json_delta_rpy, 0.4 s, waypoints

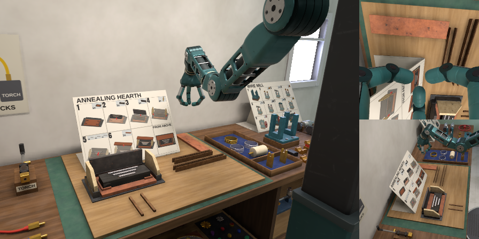R 649 -115 1024, 0 0 -100, -90 43 0, 20, tips 0 -18 136, 16 9 137, -16 9 137. Base. Camera -322 524 1320, 82 -49 -30, -51 -86 3

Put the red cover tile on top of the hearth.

{"arm": {"position": {"x": 31.8, "y": -60.4, "z": 0.5}, "rotation": {"roll": -0.2, "pitch": -0.6, "yaw": -4.8}, "thumb": {"thumb_x": 0.0, "thumb_y": 0.1, "thumb_z": 0.3}, "index": {"index_x": -0.2, "index_y": -0.6, "index_z": -0.3}, "middle": {"middle_x": 0.2, "middle_y": -0.6, "middle_z": -0.3}}, "base": {"forward": -0.2, "left": 0.0, "turn_left": 0.0}}
